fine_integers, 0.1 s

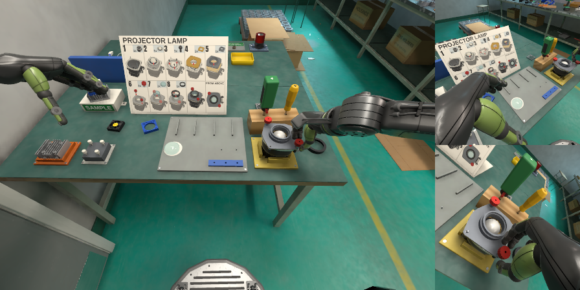R 460 -255 120, 0 -1 -100, 100 2 0, 30, tips 15 25 124, 23 69 125, 6 70 125, -10 40 66, -21 39 59. L 440 292 288, -21 -54 -82, -93 36 1, 96, tips 15 12 123, 21 -106 124, 4 -106 125, -13 -107 122, -28 -104 102. Base. Head -1 51. Camera 98 -1 554, 63 -1 -78, -2 -100 0
46017,-25517,11987,21928,22450,-143,2988,1529,2453,12433,2342,6931,12496,618,6952,12493,-998,4011,6587,-2115,3857,5932,43964,29177,28788,14684,-21379,4574,9600,1503,1199,12309,2111,-10566,12423,398,-10620,12530,-1255,-10690,12154,-2815,-10437,10222,0,0,0,-152,8870

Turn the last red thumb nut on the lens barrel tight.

46094,-25592,11889,17873,25934,-138,2982,1547,2519,12432,2340,6938,12494,616,6886,12576,-1000,4012,6613,-2085,3862,5937,43992,29178,28770,14678,-21371,4572,9600,1501,1195,12310,2112,-10563,12425,398,-10616,12531,-1257,-10692,12153,-2816,-10435,10223,12,8,-3,-159,8868
